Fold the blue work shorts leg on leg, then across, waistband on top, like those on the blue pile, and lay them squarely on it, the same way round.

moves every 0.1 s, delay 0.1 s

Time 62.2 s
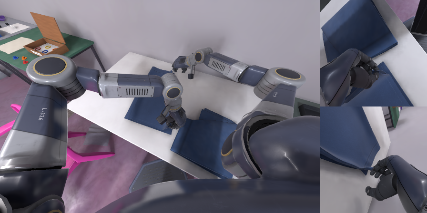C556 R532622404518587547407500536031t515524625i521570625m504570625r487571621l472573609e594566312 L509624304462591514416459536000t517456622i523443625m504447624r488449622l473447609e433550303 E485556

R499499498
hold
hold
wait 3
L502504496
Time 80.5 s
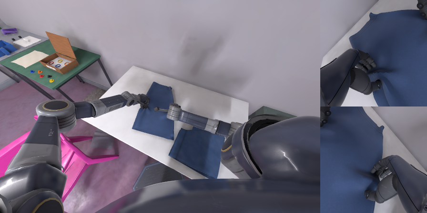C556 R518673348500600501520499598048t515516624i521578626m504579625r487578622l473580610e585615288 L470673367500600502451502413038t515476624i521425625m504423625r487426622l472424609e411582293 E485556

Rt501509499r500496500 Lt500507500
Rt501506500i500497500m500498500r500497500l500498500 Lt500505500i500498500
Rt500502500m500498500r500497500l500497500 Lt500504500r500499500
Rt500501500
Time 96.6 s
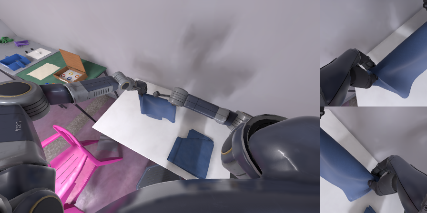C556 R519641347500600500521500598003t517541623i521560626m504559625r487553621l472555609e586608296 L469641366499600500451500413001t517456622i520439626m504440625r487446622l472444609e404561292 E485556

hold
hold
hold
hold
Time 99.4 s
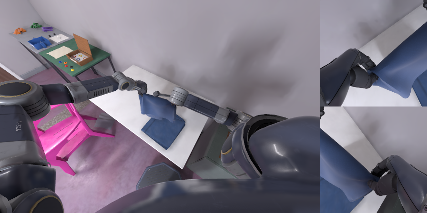C556 R519640348499600500521500598003t517541623i521560626m504559625r487553621l472555609e586608297 L469641367499600500451500413001t517456622i520439626m504440625r487446622l472444609e403561293 E485556

B475482508
B483488506
B491493503
L497500500
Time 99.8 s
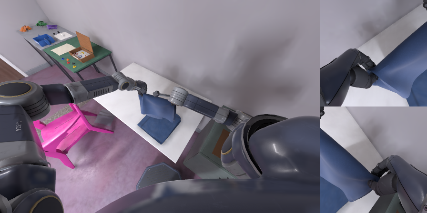C556 R518640348499600500521500598003t517541623i521560626m504559625r487553621l472555609e585608297 L469641367499600500451500413001t517456622i520439626m504440625r487446622l472444609e402562293 E485556

hold
hold
hold
hold
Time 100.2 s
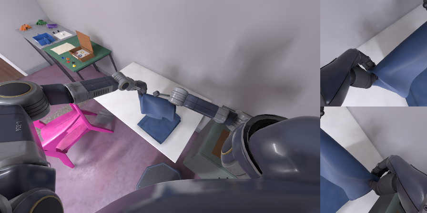C556 R519641347500600499520501598003t517541623i521560626m504559625r487553621l472555609e587608296 L469641366500600500451500413001t517456622i520439626m504440625r487446622l472444609e404561292 E485556

hold
hold
hold
hold
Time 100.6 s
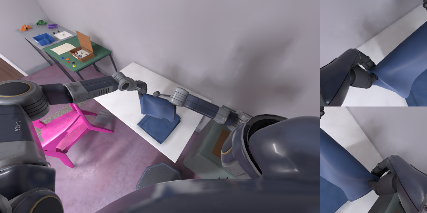C556 R519640347500600500521500598003t517541623i521560626m504559625r487553621l472555609e586608296 L469641366499600500451500413001t517456622i520439626m504440625r487446622l472444609e403561292 E485556

hold
hold
hold
hold
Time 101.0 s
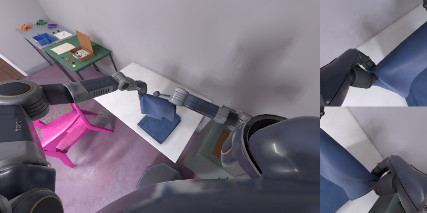C556 R519641347500600499520501598003t517541623i521560626m504559625r487553621l472555609e587608296 L470641366499600500451500413001t517456622i520439626m504440625r487446622l472444609e404561292 E485556

L500499498
hold
hold
hold
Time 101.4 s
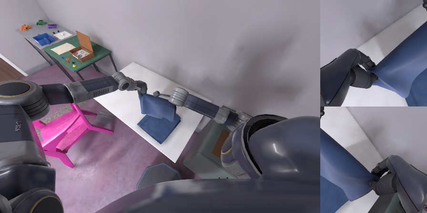C556 R519640347500600500521501598003t517541623i521560626m504559625r487553621l472555609e586608296 L469641366499600500451500413001t517456622i520439626m504440625r487446622l472444609e403561292 E485556

hold
R500499498
hold
hold
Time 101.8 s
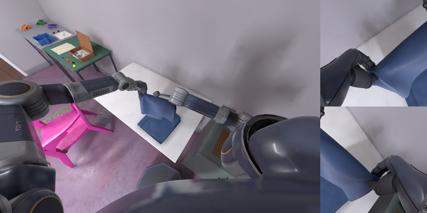C556 R519641347500600500521501598003t517541623i521560626m504558625r487553621l472555609e587608296 L470641366499600500451500413001t517456622i520439626m504440625r487446622l472444609e404561292 E485556

hold
hold
hold
hold
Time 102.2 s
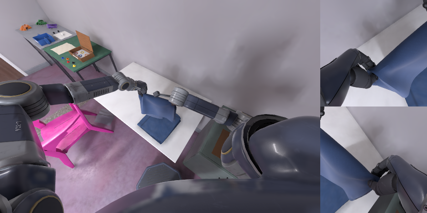C556 R519641347500600500521501598003t517541623i521560626m504558625r487553621l472555609e587608296 L470641366499600500451500413001t517456622i520439626m504440625r487446622l472444609e404561292 E485556

hold
hold
hold
hold
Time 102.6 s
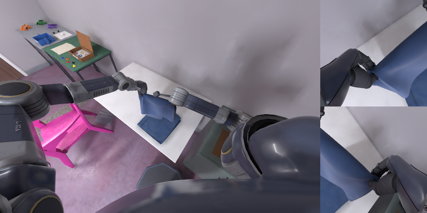C556 R519641347500600500521501598003t517541623i521560626m504558625r487553621l472555609e586608296 L470641366499600500451500413001t517456622i520439626m504440625r487446622l472444609e404561292 E485556

hold
hold
hold
hold
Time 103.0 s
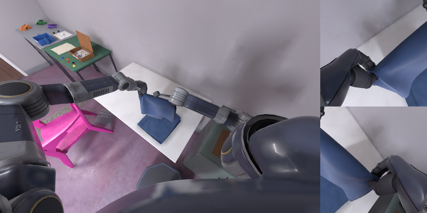C556 R519641347500600500521501598003t517541623i521560626m504558625r487553621l472555609e587608296 L470641366499600500451500413001t517456622i520439626m504440625r487446622l472444609e404561292 E485556

hold
hold
R499499499 L499498498
R499499500500499500500 L498498498500499499500
R499499502501498500500 L497498498500497499500
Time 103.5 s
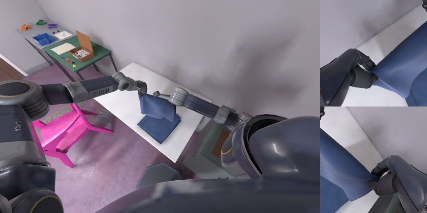C556 R519641347500600499520501598003t517541623i521560626m504558625r487553621l472555609e586608296 L469641366499600500451500413001t517456622i520439626m504440625r487446622l472444609e403561292 E485556

R498499504501497500500 L496499498500496500500
R497498506500495500500 L495498497500495500500
R497497507500494500500 L494498497500495500500
R496498508500493500500 L492498497500494500500
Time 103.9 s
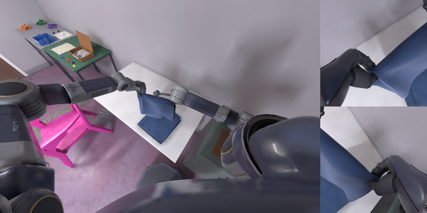C556 R518640350500600500514500599003t517541623i521560626m504558625r487553621l472555609e587607297 L468640365500600500457500410001t517456622i520439626m504440625r487446622l472444609e403560291 E485556

R495498511500492500500 L491498496500492500500
R494498512500491500500 L491497496500491500500
R494498513500491500500 L490497496500490500500e499493499
R493497515501490500500 L490498496500489500500
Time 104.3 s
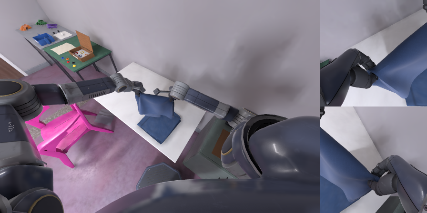C556 R516640356500600499502501600003t518541623i520560626m504558625r487553621l472555609e587604299 L464640365501600500469500405001t517456622i520439626m504440625r487446622l472444609e401559290 E485556

R492497517501489500500e500488510 L490498496500489500500
R491497518500488500500 L490497495500488501500
R489497518500487500500 L489497495500487501500
R489497519500487500500 L489497495500487500500
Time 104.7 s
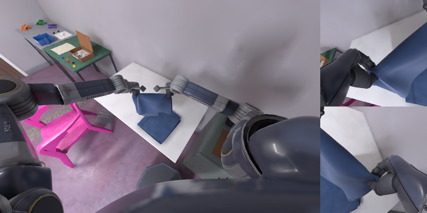C556 R512639364500600499484501599003t518541623i520560626m504558625r487553621l472555609e587600303 L459639363500600500486500401001t517456622i520439626m504440625r487446622l472444609e400557290 E485556

R488497519501487500500 L489497495500487500500
R487497520501486501500 L490497495500487500500
R486497520500486501500e492487515 L491497495500486500500e502498502
R485497520500486500500 L492498495500486501500e503498502
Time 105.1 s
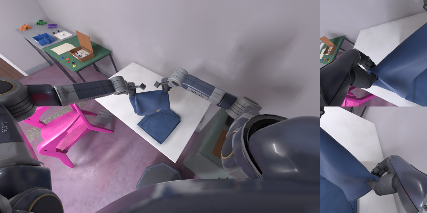C556 R507639373500600499464500593003t518541623i520560626m504558625r487553621l472555609e585596308 L455638362501600500507500400001t517456622i520439626m504440625r487446622l472444609e399557289 E485556

R485497520501486500500 L493498495500486501500e504501503
R484497520501486500500 L494497495500486500500e504501503
R484497519501487500500 L494497495500487500500e506499504
R484496518500487501500 L494497496500487500500
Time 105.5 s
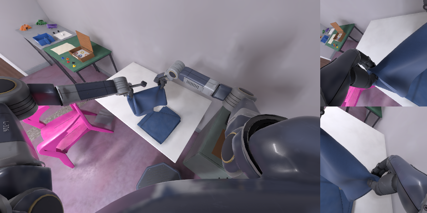C556 R500638382501600500445501584003t519542623i520560626m504558625r487553621l472555609e579590314 L452638360500600500528500404001t517456622i520439626m504440625r487446622l472444609e400556290 E485556

R484496517500487501500 L495497497500487500500
R484496516501488500500 L496497497500488501500
R484498514501489500500 L496498497500489501500
R485497513501489500500 L497498497500489500500
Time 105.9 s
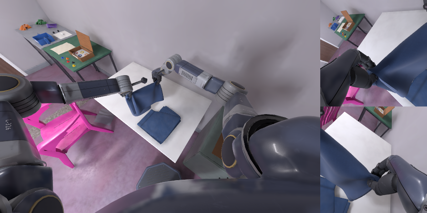C556 R493636390500600499430501572003t519542623i520560626m504558625r487553621l472555609e571587320 L450636359499600500546501411001t517456622i520439626m504440625r487446622l472444609e403555291 E485556

R486497512501490500500 L498498498500490500500
R487497510500491500500e476492508 L498497498500491500500e507499505
R488498509500492500500e476492507 L498497498500492500500
R490498508501493500500e478494506 L499498499500493500500
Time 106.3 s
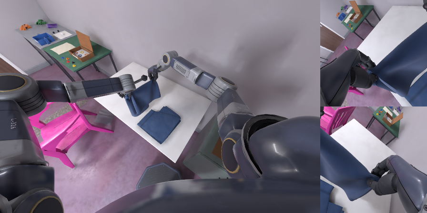C556 R486636396500600499420501560003t519542623i520560626m504558625r487553621l472555609e562585324 L449636359500600500559500419001t517456622i520439626m504440625r487446622l472444609e405556292 E485556

R492498506501494500500 L499499498500494500500
R493498505500495500500 L499498498500495500500
R494498503500496500500 L500498498500496500500
R497498501 L500498499500497500500
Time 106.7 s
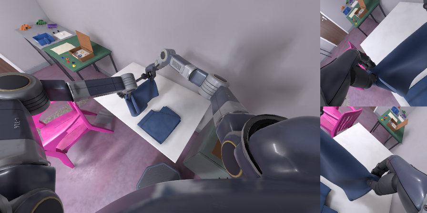C556 R483636400500600499415501553003t519542623i520560626m504558625r487553621l472555609e554583326 L448636359500600500565500424001t517456622i520439626m504440625r487446622l472444609e407557293 E485556

R498498500501499500500
hold
hold
hold
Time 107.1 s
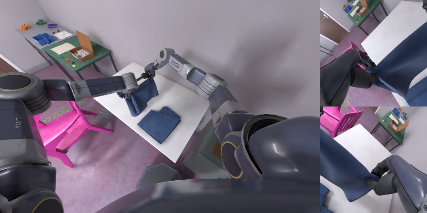C556 R482636400500600500414500552002t519542623i520560626m504558625r487553621l472555609e551583326 L448636359500600500567500426001t516456622i520439626m504440625r487446622l472444609e407557294 E485556

hold
hold
R501499497
hold
L500499498
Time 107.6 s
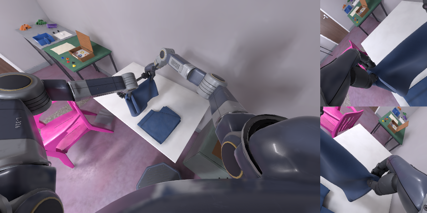C556 R482636400500600500414500552002t519542623i520560626m504558625r487553621l472555609e552583326 L448636359500600500567500426001t516456622i520439626m504440625r487446622l472444609e407557294 E485556

hold
hold
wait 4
R501501498 L500501498
R501508498e497508501 L500508498e502510501
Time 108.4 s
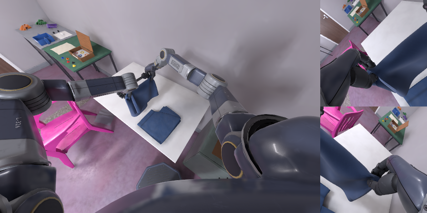C556 R482636400500600500414500552002t519542623i520560626m504558625r487553621l472555609e552583326 L448636359500600500567500426001t516456622i520439626m504440625r487446622l472444609e407557294 E485556

R500516498e497517501 L500517499e502519501
R500522498e496523501 L500523499e501524501
R500524498e495523500 L499524499e501525501
R500523498e495521500 L499523499e501524501
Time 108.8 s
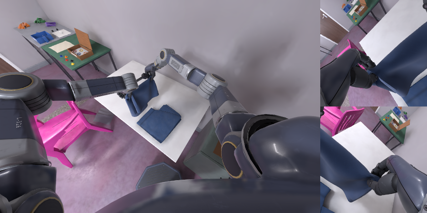C556 R482637400500600500414500552002t519542623i520560626m504558625r487553621l472555609e552582326 L448637359500600500567500426001t516456622i520439626m504440625r487446622l472444609e408556294 E485556

R500520498e496519500 L500520498e501522501
R501515498e497518501 L501516497e501519501
R501508498e498513501 L500508498e500513500
hold
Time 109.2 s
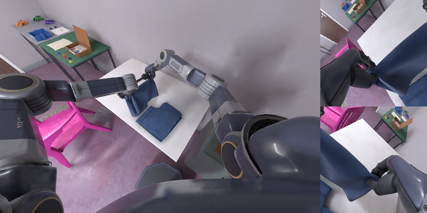C556 R482637400500600500414500552002t519542623i520560626m504558625r487553621l472555609e552582326 L449637359500600500567500426001t516456622i520439626m504440625r487446622l472444609e408556294 E485556

hold
hold
hold
R500499498
hold
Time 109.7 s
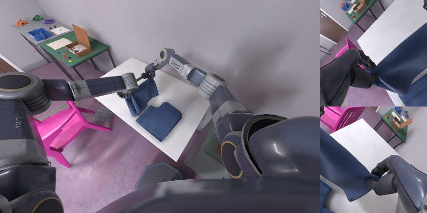C556 R482636400500600500414500552002t519542623i520560626m504558625r487553621l472555609e552583326 L448636359500600500567500426001t516456622i520439626m504440625r487446622l472444609e407557294 E485556

hold
R504499495 L504500495
R508500491 L507501491
R510502490 L509502490
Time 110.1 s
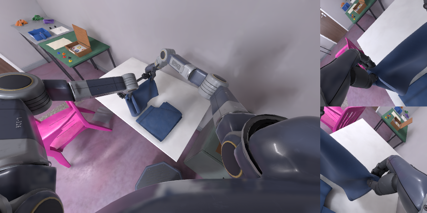C556 R483636399500600500414500552002t520542623i520560626m504558625r487553621l472555609e553583326 L449636358500600500567500426001t516456622i520439626m504440625r487446622l472444609e408557294 E485556

R510504490 L510503491
R509506490 L509505491
R508506490 L509507490
R509506490 L509507490
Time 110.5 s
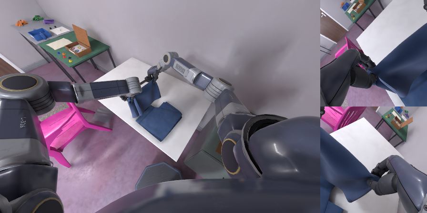C556 R487639396500600500414500552002t520542623i520560626m504558625r487553621l472555609e559586324 L453638355500600500567500426001t516456622i520439626m504440625r487446622l472444609e409558295 E485556

R510507490 L509507490
R510508490 L510508489e508505504
R510509489 L511509488e508503504
R512509489e511506494 L511509489
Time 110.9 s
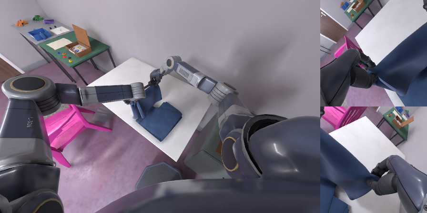C556 R491642392500600500414500552002t519542623i520560626m504558625r487553621l472555609e565589321 L458642351500600500567500426001t516456622i520439626m504440625r487446622l472444609e411560296 E485556

R512508489e511505493 L511509489
R512508488e510506493 L512509489
R512509488 L512509488
R513508488500500501500 L513508487500500501500
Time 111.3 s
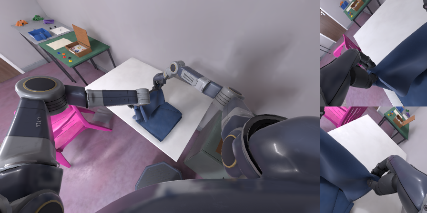C556 R497647387500600500414500552002t519542623i520560626m504558625r487553621l472555609e571593318 L463647347500600500567500426001t516456622i520439626m504440625r487446622l472444609e415562298 E485556

R514508487501499502500 L514508487501500501500
R515508486 L514508487502500501500
R515507486501500501500 L515507486502500502500
R515506486502500502500 L515507486501500502500
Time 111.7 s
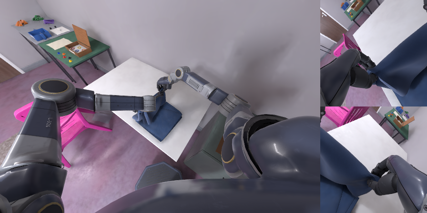C556 R503651382498600501414498551002t520542623i520560626m504558625r487553621l472555609e577598312 L469651341498600502567503426001t516456622i520439626m504440625r487446622l472444609e420566299 E485556

R515507486502500502500 L515507486501500502500
R515507486501500501500e513508485 L515506486501499502500
R515506486501500501500e513507484 L515507485502499502500e519506504
R515507486501500502500e511509482 L515508486502500502500
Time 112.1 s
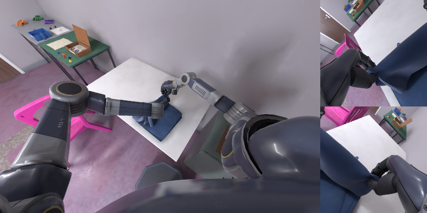C556 R510654376495600504414494551002t520542623i520561626m504558625r487553621l472555609e583602304 L476654336495600504567506426001t516456622i520439626m504440625r487446622l472444609e427570301 E485556

R515508486502500502500e509510480 L515508486502500502500
R515509486502500502500e508511479 L515509486502500502500
R514508487502500502500e507510481 L513509487502500502500
R508505492 L507505491
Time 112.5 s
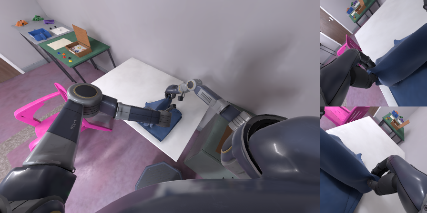C556 R516658371492599507415489551002t519542623i520561626m504558625r487553621l472555609e588607294 L483658330492599507567511426001t516456622i520439626m504440625r487446622l472444609e436573302 E485556

hold
R499499499500500500500
L499499499
hold
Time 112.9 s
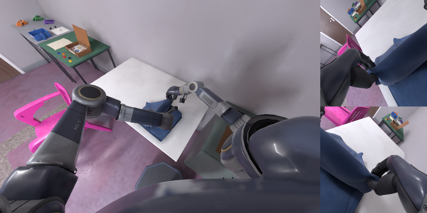C556 R517659370491599507415488551002t520542623i520561626m504558625r487553621l472555609e589609291 L484659329491599508567512426001t516456622i520439626m504440625r487446622l472444609e438575302 E485556

hold
hold
hold
hold
R499497500500501499500 L497497500499501500500
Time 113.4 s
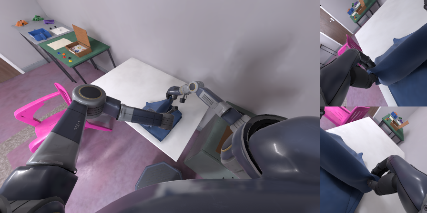C556 R518659370491599507415488551002t519542623i520561626m504558625r487553621l472555609e589609291 L484659329491599508567512426001t516456622i520439626m504440625r487446622l472444609e438575302 E485556

R498495501499502499500 L495493502499502499500
R495493502499502499500 L491488506499503498500
R492492504499503498500 L487486509499503498500
R488491506499504498500 L483485512499504498500
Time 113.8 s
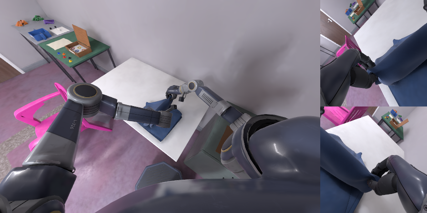C556 R517657371492599506416490553002t519542623i520561626m504558625r487553621l472555609e589608293 L482656331493600506565510424001t517456622i520439626m504440625r487446622l472444609e434573302 E485556

R487490508499505498500 L480486514499505498500e475483497
R486490509498506498500 L478488516498506499500
R486490509498507498500 L477491517498506499500
R486491509499506498500 L477494517499506498500
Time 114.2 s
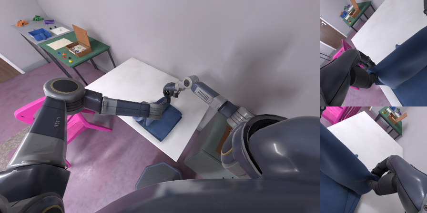C556 R512654375496600504420494559002t519542623i520561626m504558625r487553621l472555609e586605299 L474651338495600504559506419001t517456622i520439626m504440625r487446622l472444609e424566301 E485556

R486493509499505499500 L478496517499506498500e479491493
R487494508499505499500 L480499515499505499500
R489495507499505498500 L483501513499504499500
R492497505499504498500 L487503510498504498500
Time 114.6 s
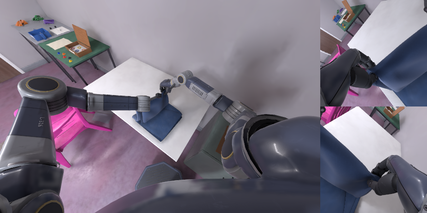C556 R506651379498600502425497566002t519542623i520561626m504558625r487553621l472555609e582602306 L465649345498600502552503415001t517456622i520439626m504440625r487446622l472444609e415562298 E485556

R495499502499503499500 L491505507498503498500
R497500500 L495507503
R500501499 L499508499
R502502498 L503508496
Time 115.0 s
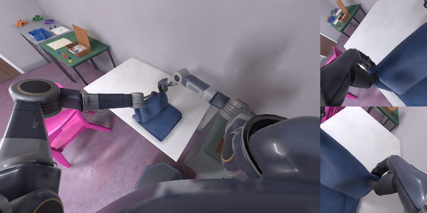C556 R504651381500600500428500569003t519542623i520561626m504558625r487553621l472555609e579600309 L461652349500600500548500412001t517456622i520439626m504440625r487446622l472444609e411564296 E485556

R503503497500499500500 L505507494500498500500e507504503
R504502495501497500500 L507504491501497501500
R506502494502496501500 L510502489502496501500
R508503493502495501500 L514502486502495502500
